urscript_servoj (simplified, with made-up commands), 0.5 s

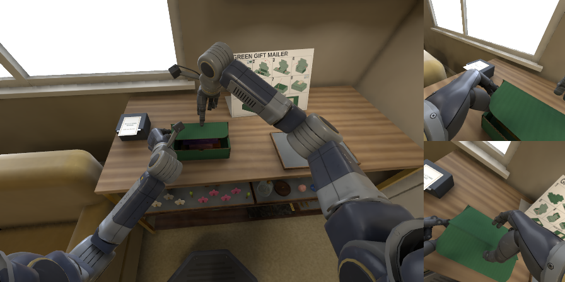R joints 8 78 -60 70 53 -94 53, 572 10 187, -26 13 -96, 97 2 -26, 68, tips 15 5 124, 24 88 125, 6 88 125, -10 40 66, -21 39 60. L joints 39 25 -75 111 -29 -79 109, 547 129 118, 68 -30 -67, -53 -83 -16, 2, tips 17 -36 125, 26 -56 127, 6 -48 123, -10 -43 56, -22 -41 51. Torso joints 521. Base. Head -3 50. Camera 110 -3 598, 64 -3 -77, -5 -100 0
right: servoj([0.1378, 1.3619, -1.0472, 1.2188, 0.9264, -1.6346, 0.9279])
right: rq_move(74)
right: set_thumb([0.015, 0.005, 0.124])
right: set_index([0.024, 0.088, 0.125])
right: set_middle([0.006, 0.088, 0.125])
right: set_ring([-0.010, 0.040, 0.066])
right: set_little([-0.021, 0.039, 0.060])
left: servoj([0.6877, 0.4286, -1.3166, 1.9329, -0.4978, -1.3846, 1.9018])
left: rq_move(251)
left: set_thumb([0.017, -0.036, 0.125])
left: set_index([0.026, -0.056, 0.127])
left: set_middle([0.006, -0.048, 0.123])
left: set_ring([-0.010, -0.043, 0.056])
left: set_little([-0.022, -0.041, 0.051])
set_torso([0.521])
set_base([0.000, 0.000, 0.0000])
set_head([-0.0527, 0.8709])

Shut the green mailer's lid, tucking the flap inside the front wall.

right: servoj([0.1907, 1.2983, -1.0928, 1.3637, 0.8961, -1.6388, 1.0101])
right: set_index([0.024, 0.089, 0.125])
right: set_middle([0.006, 0.089, 0.125])
left: servoj([0.6841, 0.4343, -1.3158, 1.9267, -0.4802, -1.3861, 1.8892])
left: rq_move(255)
left: set_thumb([0.014, -0.050, 0.121])
left: set_index([0.021, -0.040, 0.122])
left: set_little([-0.021, -0.041, 0.051])
set_base([0.000, 0.000, -0.0001])
